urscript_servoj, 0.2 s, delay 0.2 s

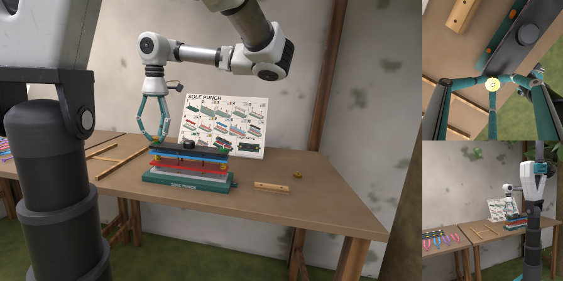R joints 55 42 -71 119 -116 97 79, 363 -95 144, 0 0 -100, -99 15 0, 24, tips 0 -18 199, 16 9 199, -17 10 199. Torso joints 487. Base. Camera -338 -275 351, 96 -1 -29, 0 -100 4
servoj([0.9557, 0.7356, -1.2384, 2.0706, -2.0184, 1.6910, 1.3835])
rq_move(220)
set_thumb([0.000, -0.018, 0.199])
set_index([0.016, 0.009, 0.199])
set_middle([-0.017, 0.010, 0.199])
set_torso([0.487])
set_base([0.000, 0.000, 0.0000])

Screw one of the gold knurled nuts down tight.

servoj([0.8927, 0.7132, -1.1617, 2.0742, -2.0533, 1.7490, 1.9082])
rq_move(241)
set_thumb([0.000, 0.001, 0.193])
set_index([-0.011, 0.001, 0.189])
set_middle([0.006, -0.008, 0.188])
